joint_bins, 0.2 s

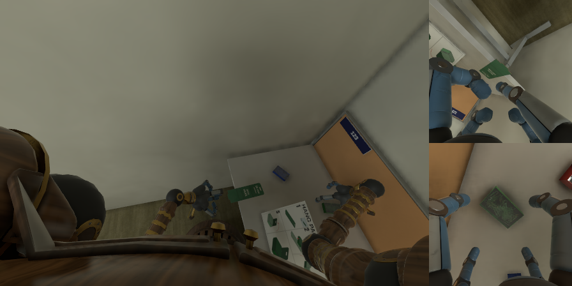R joints 63 11 -20 78 4 -88 -140, 449 -628 69, 0 0 -100, -11 99 0, 157, tips 0 -91 179, 87 0 179, 0 86 179, -86 0 179. L joints -11 -35 2 110 47 -55 -76, 329 46 100, 30 -64 -70, -31 63 -71, 14, tips 0 0 179, 34 0 132, 0 -34 132, -34 0 132. Torso joints 691. Base. Camera 99 12 1088, 51 10 -85, 20 -98 0

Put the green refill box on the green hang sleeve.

132 126 131 121 127 138 120 184 128 133 128 122 128 128 128 122 128 134 128 128 128 128 128 128 128 128 128 18 128 128 128 128 128 128 128 128 128 128 128 128 128 128 128 128
